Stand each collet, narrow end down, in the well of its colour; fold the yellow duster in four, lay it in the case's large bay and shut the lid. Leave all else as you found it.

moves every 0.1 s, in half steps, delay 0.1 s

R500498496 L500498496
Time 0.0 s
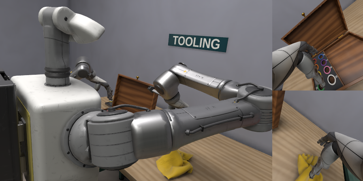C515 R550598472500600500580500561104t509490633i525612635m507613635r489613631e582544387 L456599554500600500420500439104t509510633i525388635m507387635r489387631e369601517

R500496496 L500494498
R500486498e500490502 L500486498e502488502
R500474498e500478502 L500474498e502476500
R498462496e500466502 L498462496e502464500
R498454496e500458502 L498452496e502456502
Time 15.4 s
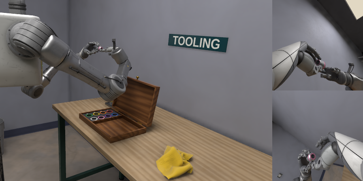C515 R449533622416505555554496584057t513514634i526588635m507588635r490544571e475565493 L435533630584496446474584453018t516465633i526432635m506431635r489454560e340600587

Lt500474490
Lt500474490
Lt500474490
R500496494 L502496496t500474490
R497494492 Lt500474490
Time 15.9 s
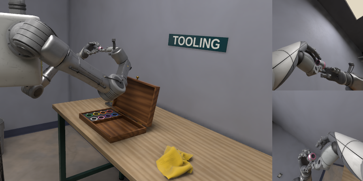C515 R449533622416505555554496584057t513514634i526588635m507588635r490544571e476565492 L435533630584496446474584453018t516466633i526432635m506431635r489454560e340599587

Lt500474490
R498496494 Lt500474490
Lt500474490
Lt500474490
R496496496t500502500i500498500m500498500 Lt500474490
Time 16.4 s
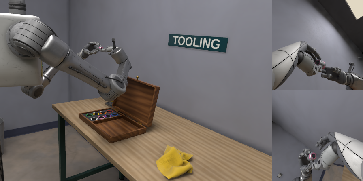C515 R449532621416505555554496584057t513514634i526588635m507588635r490544571e476564492 L436533630584496446474584453018t516466633i526432635m506431635r489454560e340599587

R488498503504502504500t501506500i500494500m500495500 Lt500474490
R479500510505504508500t501509500i500491500m500491500 Lt499474490
R473500514504504506500t502510500i500490500m500490500 L498498496t499474490
R473498514t502510500i500490500m500489500 Lt499474490
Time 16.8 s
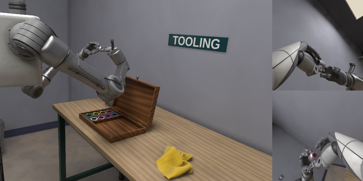C515 R445532623417501556556496583040t514523634i526579636m507579635r490544571e473566494 L435533630584496446474584453018t516466633i526432635m506431635r489454560e340599587

R481498509t502510500i500489500m500490500 Lt499474490
R490498503t501505500i500494500m500495500 Lt499474490
R496496498t500497500i500495500m500495500 Lt499475490
Rt501508498i499497499m500497499 Lt499475490
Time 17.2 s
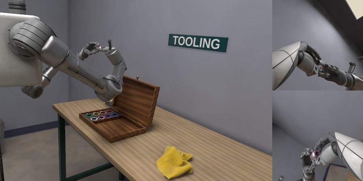C515 R443532625417500556556496582028t514525635i526569636m507570636r490544571e472566496 L435533630584496446474584453018t516466633i526432635m506431634r489454560e340599587

Rt502522494i498492497m500492497r500500497 Lt499474490
Rt504534488i498487495m499488494 Lt499474490
Rt504533488i498486495m499487494r500500497 Lt499474490
Rt503533488i498485495m499485494r500500497 Lt499474490
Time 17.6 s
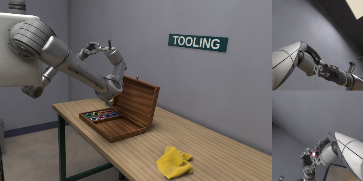C515 R443532625417500556556495583024t515529634i526569635m506569635r490544568e472566496 L435533630584496446474584453018t516466633i526432635m506431634r489454560e340599587

Rt503532488r500500497 Lt499474490
Rt503531489m500486494r500500497 Lt499474490
Rt503530490i498486496m500487495r500500497 Lt499474490
Rt502528491i498487496m500488495r500501497 Lt499474490
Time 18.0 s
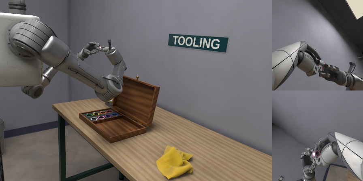C515 R443532625417500556556495583024t515529634i526568635m506569635r490544564e472566496 L435533630584496446474584453018t516466633i526432635m506431634r489454560e340599587

Rt502526491i498488496r500501497 Lt499482494i498511497m500510496
Rt502525492i498489496m500489495 Lt500495499i499503499m500503499
R500498496t502524493m500490496r499501498 Lt500501500i500499500m500499500
Rt502524493i498489497
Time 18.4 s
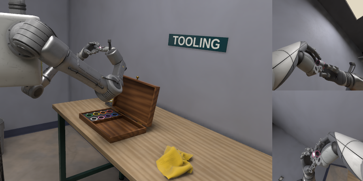C515 R443532625417500556556495583024t515529634i526569635m507569635r489545561e472566496 L435533630584496446474584453021t516467634i526431635m506431635r489454560e340599587

Rt502524493r499502499 Li500499500m500499500
Rt502524493 Lt500500499m500499500
Rt502524493r500501500 Lt500503500i500497500m500497500
Rt501523493 Lt499508500i500493500m500492500r500501504
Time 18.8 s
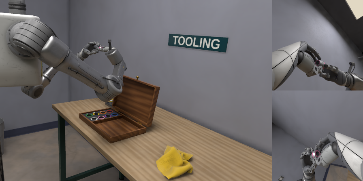C515 R443533625417500556556496583024t515529634i525569636m507570635r488547560e472566496 L435533630584496446474584453024t515469633i526429635m506428635r489454560e340599587

Rt501523493 Lt498512500i500490500m500489500r500503507
Rt501523493 Lt498512500i500488500m500489500r500503507
Rt501523493 Lt498510500i500489500m500490500r500501506
Rt501523493 Lm500495500r500500504
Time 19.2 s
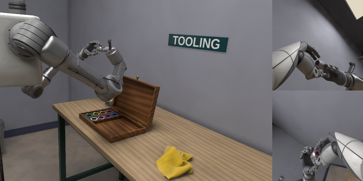C515 R443533625417500556556496583024t515529634i525569636m507570635r489547560e472566496 L435533630584496446474584453052t513483633i526415635m506415635r489457568e340599587

Rt501523493 Lr500500503
Rt501523493
Rt501523493
Rt501523493
R503496492t501523493 L494498500
R517496483498500498500t501523493 L480498507500500502500
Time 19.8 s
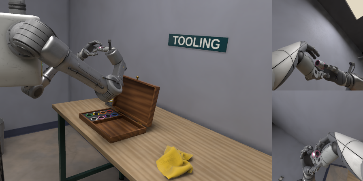C515 R443532625417500556556496583024t515529634i525569636m507570635r489547560e472566495 L435533630584496446474584453057t513485633i526412635m506413635r489457571e340599587

R528500472495500492500t501523493 L473500514504500506500
R525510464489500483500t501523493 L485510509513502515500
R517524457484498473500t501523493e557462462 L504524502520502525500
R514540445482498467500t501523493e559462454 L522540494524502530500
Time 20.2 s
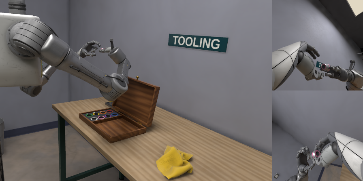C515 R448536619418514556556495583024t515529634i525569636m507570635r489547560e481561489 L433536633583508445465585460057t513486633i526412635m506413635r489457571e334596592

R513556433479496465500t501523493e554468444 L533558490524502530500
R513566425477496466500t501523493e550470440 L543572485524502530500
R510570423477496466500t501523493e544474441 L549580484524502532500
R509570425479496465500t500523493 L551584482524502532500
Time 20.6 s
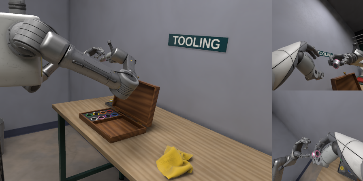C515 R452553603425544550553495585024t515529634i525569636m507570635r489547560e492555475 L443555630576539448444579477057t513486633i526412635m506413635r489457571e332592598

R505568429479496465500t500523493 L551586482524502532500
R503566434477496466500t500523493 L551586482524502530500
R503562438477496464500t500523493 L551582482524502530500
R504556442479496465500t500523493 L547576483524500532500
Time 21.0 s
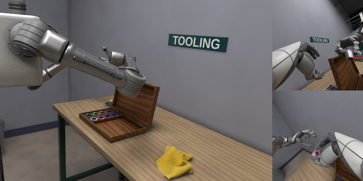C515 R453566591437566541550494586024t515529634i525569636m507570635r489547560e498549466 L452572628566560454429570489057t513486633i526412635m506413635r489457571e334589603

R504554444479496465500t500523493 L543572485526500532500
R502554446477496466500t500523493 L539564485526502532500
R498554450477496466500t500523493 L535558487524502530500
R498560448477496466500t500523493 L531552488524502530500
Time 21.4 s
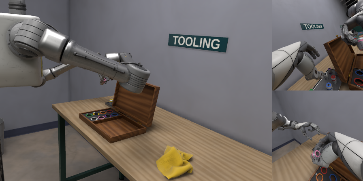C515 R455581578457586527547496588024t515529634i525569636m507570635r489547560e501543463 L461589625546582467413550502057t513486633i526412635m506413635r489457571e339585608

R498564446479496465500t500523493 L527548488524500532500
R498572440479496465500t500523493 L527546488524500532500
R497578438477496466500t500523493e498504502 L529546488524502530500
R495582438477496466500t500523493e494514504 L529550488524502530500
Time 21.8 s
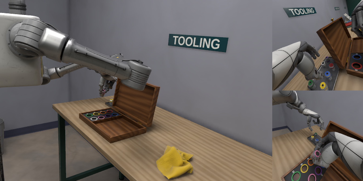C515 R456595567477596514544497590024t515529634i525569636m507570635r489547560e502542462 L465599624528594479405531509057t513486633i526412635m506413635r489457571e347582613

R494580444479496465500t500523493 L531554486524502530500
R493568458482496469500t500523493 L531558486524502532500
R494556474484496475500t500522493 L531558486522504530500
R497550488491498485500t500522493 L521548488518502521500
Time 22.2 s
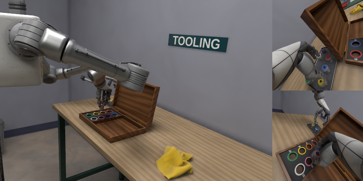C515 R456610558498600501542500591024t515529634i525569636m507570635r489547560e500546466 L471611623506600495401506514057t513486633i526412635m506413635r489457571e359580614

R498546494t500522493 L510536493511502511500
R498526496t500523493i499489496 L500518494504500506500
Rt500523493
Rt500523493
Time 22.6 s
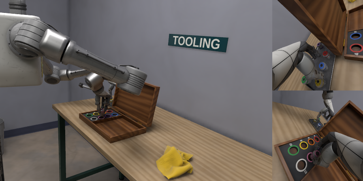C515 R456617558500600500541500591024t515529634i526569635m507570635r489547560e498549467 L472617622500600500401500515057t513486633i526412635m506413635r489457571e362580613

Rt500524493m499489496
Rt500525492i498489496m499488495
Rt500525492
Rt500525492 L500498498
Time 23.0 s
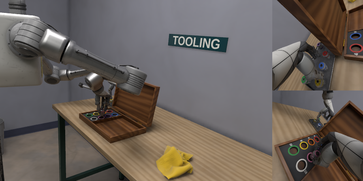C515 R456617558500600500541500591024t515529634i526569635m506570635r489547560e498549467 L472617622500600500401500515057t513486633i526412635m506413635r489457571e362580613

R500498500t500526492i498488497
Rt500526491
Rt500526491i498487496 L498496498
Rt500526492
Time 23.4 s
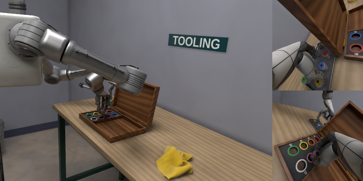C515 R456617558500600500541500591024t515529634i526569635m506570635r489547560e498549467 L472617622500600500401500515057t513486633i526412635m506413635r489457571e362580613

Rt500524492i498488496 Lt500499500i499501500
R498498496t499524492 L502506498t501496500i499504500m500503500
R496502496t499523492m500489495 L504518500t501492500i500507500m500507500
R496508496t499523493i498489496 L502528498t502490500i500510500m500510500
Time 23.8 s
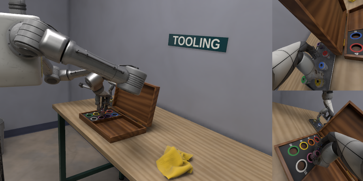C515 R455617558500600500541500591024t515529634i527569635m506570635r489547560e498549467 L472619623500600499401500515050t513482633i525416635m506416635r489457571e363581613

R498514498t499523493 L500530498t502490500i500511500m500510500
R498516498t499523493 L500524498t501491501i500511500m500510500
R498518496t499524493 L500514496t501492501i500510500m500510500
R500518496t500525492m500488495 L500508496t499505500i500504500m500504500
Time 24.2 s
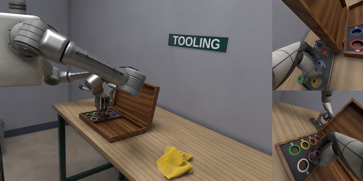C515 R455621558500600500541500591024t515529634i526568635m507569635r489547560e497551467 L472624623500600499401500515027t515472635i526428636m506429635r489457571e363582611

R500514496t500526492i497488497 Lt500499499i500501499m500499500
R500506498t500526492 Lt501485496i499506498m500504498r500500499
R500500498t500526492i498488496 Lt503472493i498511497m500510496r500500497
Rt500525492 Lt503467489i497517495m500514494
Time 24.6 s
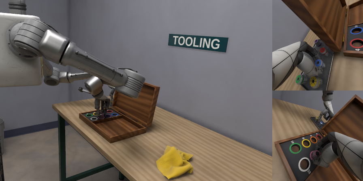C515 R455623558500600500541500591024t515529634i526569636m507569635r489547560e497552467 L472625623500600499401500515025t515470634i526429635m506430635r489457570e363583611

Rt500524492m499489495 Lt503470489i497518494r500500497
Rt499524493i498489497 L500488496t503470489i497519494m499515494r500500497
Rt500524493 L500474496t503470489r500500497
Rt500525492 L500458498t502471489r500499497
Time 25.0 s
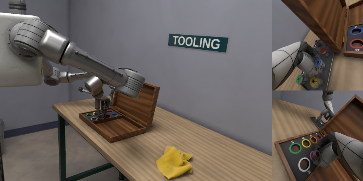C515 R455623558500600500541500591024t515529634i526569635m507570635r489547560e497552467 L473623623500600499401500515023t515470634i525429635m506431634r489457566e362582612

Rt500524492 L498450498t502471490i498517494m500513495r500499497
Rt500524493 L498448498t502473490m501512495r500499497
Rt500524493 L498456498t501474491i498516495m501511495r500499497
Rt500524493 L500470498t501475492m500511496
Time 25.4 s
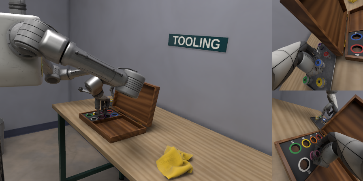C515 R455623558500600500541500591024t515529634i526569636m507570635r489547560e497552467 L472613623500600500401500515024t515470634i526430635m507431635r489455562e363579614

Rt500524493 Lt501476492i498514496m500510496r500499499
Rt499523493m500489496 L500494496t501476492r500498499
Rt499523493 Lt501477493
Rt499523493 Lt501478493i497513496m499510496
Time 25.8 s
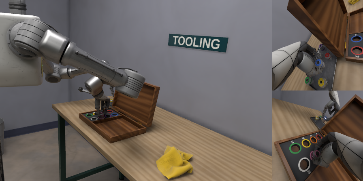C515 R455623558500600500541500591024t515529634i526569636m507570635r489547560e497552467 L473612623500600500401500515024t515470634i527430636m507431635r489453560e363578615

Rt499523493 Lt501478493
Rt499516496i498492498m499492497 L494496498500502498500t501479493m500509496
Rt500505499i499498499m500498499 L474492500500506496500t501478493
Rt500499500i500501500m500501500 L450488500498508494500t501477493i498514496m500510496e450504502
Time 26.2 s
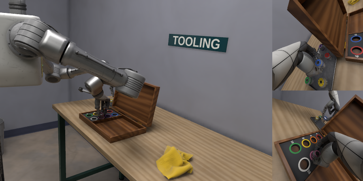C515 R455623558500600500541500591025t515528634i526569636m507570635r489547560e497552467 L471612623501600499401501517024t515470634i526430636m507431635r489453560e361578615

L419484492497510492500t501476492i498514495
R498490496i500501500m500501500 L404480477498512494500t501476492
R498470496t500500499 L406478453500512496500t501476492
R501452492t500497500i500503500m500503500 L425480429500512498500t501476492
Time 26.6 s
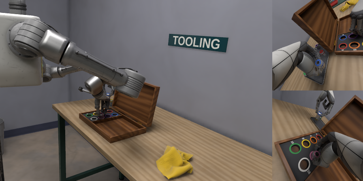C515 R455621558500600500541500591028t515527634i526571636m507572635r489547560e497551467 L453608619506600498403506524024t515470634i526430635m506431635r489453560e342578615

R514444471500498500500t499494500i500508500m500506500r500498504e520468474 L453486407500514500500t501475492i498515496m500511496
R526444448t499492500i500510500m500509500r500499505 L484490397500514500500t501475492
R539446427t499495500r500499506 L516492393500512502500t501475492
R544450417500498500500t500498500i499504500r500499506 L539496397500512504500t500475492i497514495e563532479
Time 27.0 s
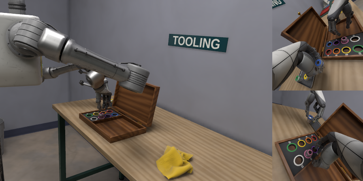C515 R460609549500600500541499591045t514520634i526581636m507581635r489546565e503543457 L449606599506600498406506533024t515470634i527430636m507431635r489453560e339582611

R546454412 L557500406500512504500t500476493m499510496
R544456411498498502500m499500500r501499504 L570502415500512502500t500478493i497513496m500509496
R544456411498496502500 L579504422500512502500t500478493m500509496
R546458410 L579510430502512504500t500477493
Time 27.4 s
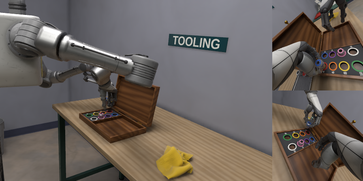C515 R469600531500600500539500592046t513519634i525582636m507582635r490544571e507531436 L462607581503600499409504541024t515471634i526430636m507431635r489453560e357587607

R545460408 L572518445502514506500t500478493
R542464413 L555526462502514504500t500478493
R533470429500498500500 L529536480500508502500t500478493
R522478450 L508540493t500478493
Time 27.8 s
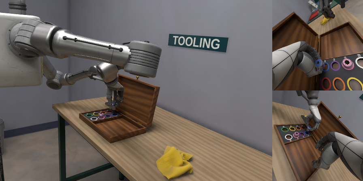C515 R478593514500600501538499593046t513519634i525582636m506582635r490544571e505518414 L475613572499600500413500549024t515471634i526430636m507431635r489453560e372587604

R510488475 L496526502t500477493
Lt500477493
Lt500478493
Lt500478493
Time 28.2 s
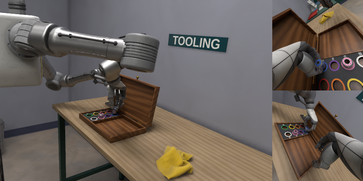C515 R480591511500600500537500593046t513519634i525582636m506582635r490544571e503516410 L475617573500600500413500549024t515471634i526430636m507431635r489453560e371588603

Lt500478493
R496498498 Lt500478493
L496496500t500477493
R496500500 Lt500477493
